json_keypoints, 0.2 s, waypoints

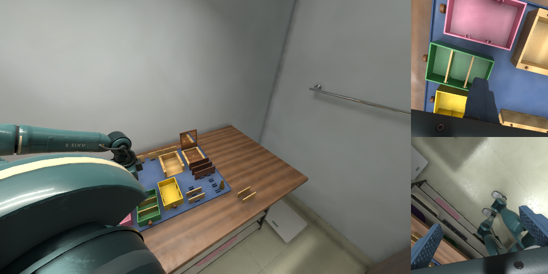R 370 -278 420, -1 -1 -100, -76 -65 1, 110. L 213 519 132, 0 0 -100, 39 92 0, 0. Base. Head 40 34. Camera 97 57 623, 63 53 -56, 64 -77 0
{"right": {"points": [370.4, -277.3, 539.7, 419.4, -236.2, 419.1, 320.1, -320.1, 420.3]}, "left": {"points": [213.0, 519.2, 251.9, 216.7, 528.5, 131.9, 209.0, 510.1, 131.9]}, "base": [0.0, 0.0, 0.000], "head": [0.699, 0.593]}

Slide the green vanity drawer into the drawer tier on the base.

{"left": {"points": [212.2, 488.8, 241.8, 220.2, 507.1, 121.8, 203.8, 470.5, 121.9]}, "base": [-0.1, 0.0, 0.000]}
